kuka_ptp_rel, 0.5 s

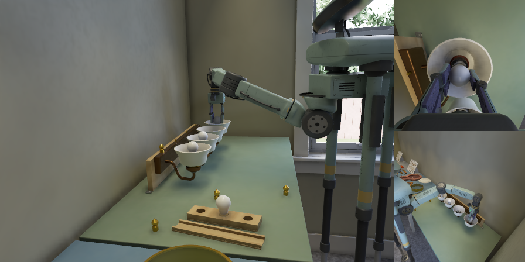R joints 20 114 96 68 65 94 -159, 569 -505 165, 0 0 -100, -95 32 0, 40. Torso joints 610. Base. Camera 678 1121 454, 0 -98 -21, -100 1 -5

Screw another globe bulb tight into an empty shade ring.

PTP_REL {A1 -0.12, A2 -3.35, A3 -5.00, A4 -0.01, A5 4.95, A6 3.18, A7 58.21}
GRIP(38.4)
